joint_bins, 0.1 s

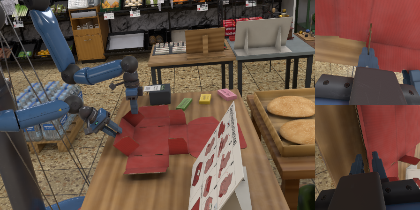R joints -31 -22 113 -12 -49 -59, 408 -58 862, 65 21 -73, 74 0 67, 22. L joints -18 10 96 1 -108 18, 470 87 890, -3 0 -100, 0 -100 0, 2. Torso joints 743. Base. Camera 722 -1316 1538, -9 91 -41, 99 6 -10

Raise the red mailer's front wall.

129 133 119 128 132 128 47 128 128 128 128 128 128 0 128 128 128 128
